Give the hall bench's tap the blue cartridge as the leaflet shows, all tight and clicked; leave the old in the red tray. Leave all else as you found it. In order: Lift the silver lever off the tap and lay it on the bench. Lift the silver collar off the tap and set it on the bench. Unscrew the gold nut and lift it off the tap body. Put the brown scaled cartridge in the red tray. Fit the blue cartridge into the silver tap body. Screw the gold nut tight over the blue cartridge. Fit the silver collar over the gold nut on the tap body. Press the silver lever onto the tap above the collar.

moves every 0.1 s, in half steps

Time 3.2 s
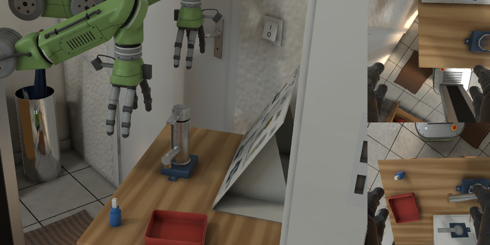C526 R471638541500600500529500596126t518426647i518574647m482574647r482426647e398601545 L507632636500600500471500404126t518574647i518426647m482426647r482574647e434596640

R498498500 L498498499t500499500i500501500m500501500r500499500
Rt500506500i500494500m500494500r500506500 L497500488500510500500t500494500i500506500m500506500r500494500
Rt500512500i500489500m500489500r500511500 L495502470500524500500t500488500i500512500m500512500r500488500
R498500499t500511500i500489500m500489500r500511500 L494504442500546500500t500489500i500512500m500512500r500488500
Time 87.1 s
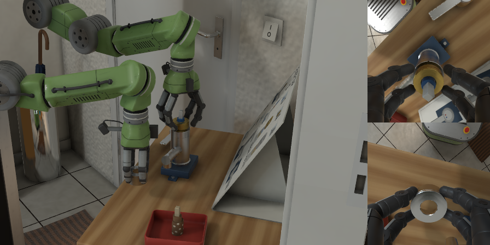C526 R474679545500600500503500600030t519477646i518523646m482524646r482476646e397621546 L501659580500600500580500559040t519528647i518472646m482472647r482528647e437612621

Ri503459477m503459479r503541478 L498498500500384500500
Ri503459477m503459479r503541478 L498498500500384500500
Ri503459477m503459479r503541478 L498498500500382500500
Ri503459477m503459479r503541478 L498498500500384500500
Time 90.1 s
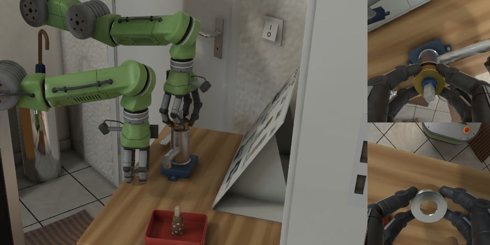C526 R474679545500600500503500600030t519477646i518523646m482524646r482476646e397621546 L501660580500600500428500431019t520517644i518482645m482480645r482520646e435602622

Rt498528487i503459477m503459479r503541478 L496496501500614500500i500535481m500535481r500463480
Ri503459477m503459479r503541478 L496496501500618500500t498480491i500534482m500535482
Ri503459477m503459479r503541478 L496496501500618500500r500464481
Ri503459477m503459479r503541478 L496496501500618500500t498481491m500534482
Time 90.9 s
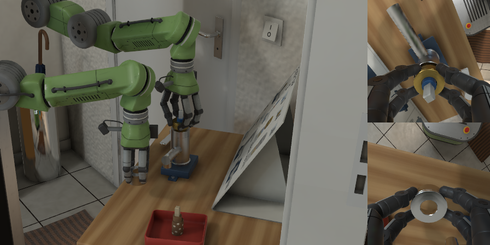C526 R474679545500600500503500600030t518477646i518523646m482525646r482476646e397621546 L501660580500600500440500580019t520517645i518482645m482480645r482520646e436609622

Ri503458477m503459479r503541478 L499496502500616500500
Ri503458477m503459479r503541478 L499496502500618500500
Ri503458477m503459479r503541478 L499496502500616500500i501532484m501533484r501466483
Ri503458477m503459479r503541478 L499496502500618500500
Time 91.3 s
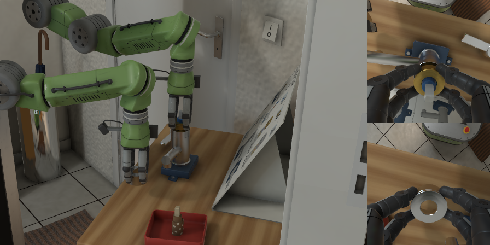C526 R474679545500600500503500600030t518477646i518523646m482525646r482476646e397621546 L501660580500600500521500598019t520517645i518482645m482480646r482520646e437612621

Ri503458477m503459479r503541478 L500496502498618500500
Ri503458477m503459479r503541478 L500496502498618500500
Ri503458477m503459479r503541478 L500496502500616500500t498483492i501532484m501532484r501467483
Ri503458477m503459479r503541478 L500496500500616500500i501531484m501532484r501467483
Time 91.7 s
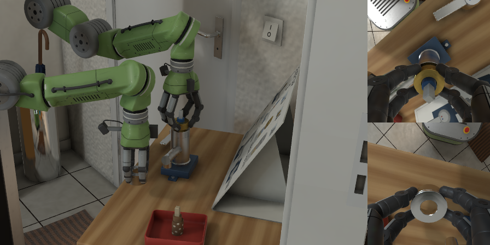C526 R474679545500600500503500600030t518477646i518523646m482525646r482476646e397621546 L501660580499600500588501548020t520517645i518481646m482480646r482520646e438615621

Ri503458477m503459479r503541478 L500496500500616500500i501531484m501532484r501467483
Ri503458477m503459479r503541478 L500496500500618498500i501531484m501532484r501467483
Ri503458477m503459479r503541478 L500496500500618498500i501532484m501533484r501467483
Ri503458477m503459479r503541478 L500496500500618500500i502532484m502533484r502467483
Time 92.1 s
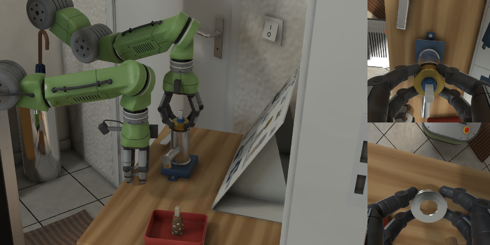C526 R474679545500600500503500600030t518477646i518523646m482525646r482476646e397621546 L501660581500600500594500466019t520517645i518481646m482480646r482521646e438619620

Ri503458477m503459479r503541478 L500496500500618500500i502532484m502533484r502466483e503500497
Ri503458477m503459479r503541478 L498496499500610500500t498482492m500532484r500466483
Ri503458477m503459479r503541478 L495496497500570500500t498485493i500528486m500531485r500466484
Ri503458477m503459479r503541478 L495496497500530500500t498488494i500525487m500529486r500467485
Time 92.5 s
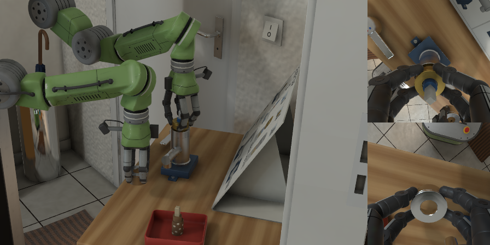C526 R474679545500600500503500600030t518477646i518523646m482525646r482476646e397620546 L501660581500600500552501415012t521513644i518485645m482481645r482523646e439620620

Ri503458477m503459479r503541478 Lt497491496i500522490m500525489r500470488
Ri503458477m503459479r503541478 Lt496493496i500519491m500522490r500473489
Ri503458477m503459479r503541478 L497496497500504498500t496494497i500518492m500520491r500474490
Ri503458477m503459479r503541478 Lt497495497i500516493m500519492r500476491
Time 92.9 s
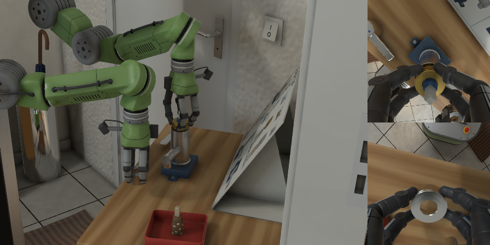C526 R474679545500600500503500600030t518477646i518523646m482525646r482476646e397620546 L501660581499600500547501412013t522513644i518484645m482481646r482523646e439620620

Ri503458477m503459479r503541478 Lt497499499i500510496m500512495r500483494
Ri503458477m503459479r503541478 L497494495t498509501i500496500m500499499r500497498
Ri503458477m503459479r503541478 Lt498516503i500486502m500489501r500507500
Ri503458477m503459479r503541478 Lt498517503i500485502m500488501r500508500
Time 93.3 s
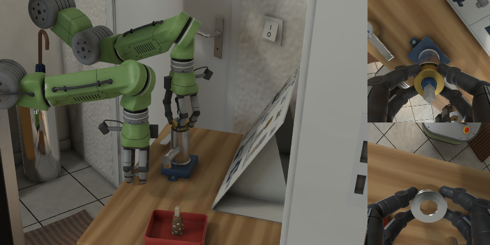C526 R474679545500600500503500600030t518477646i518523646m482525646r482476646e397620546 L501659580500600500546500411027t520522645i518479646m482477646r482523646e439620620

Ri503458477m503459479r503541478 Lt498511502i500486501m500489501r500510501
Ri503458477m503459479r503541478 L497496503t498504500i500494500m500495500r500504500
Ri503458477m503459479r503541478 L499478502t499500500i500499500m500499500r500501500
Ri503458477m503459479r503541478 L499454502
